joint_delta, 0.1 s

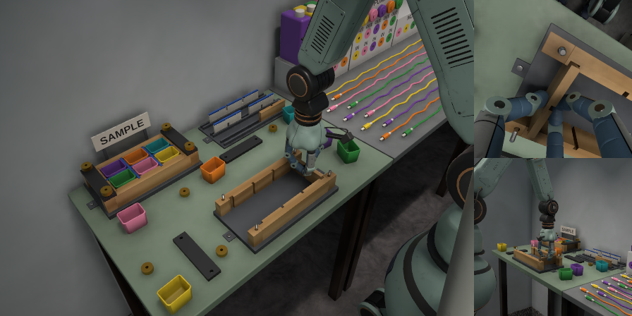R joints 2 21 129 -2 21 -88, 342 -14 835, -2 -1 -100, 3 100 -2, 4, tips 0 -14 145, 6 6 143, -4 6 144. Torso joints 251. Base. Camera -93 534 1496, 59 -46 -67, -65 -76 -5

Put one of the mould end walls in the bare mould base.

R500513500499485501525t500528482i472481473m528480472
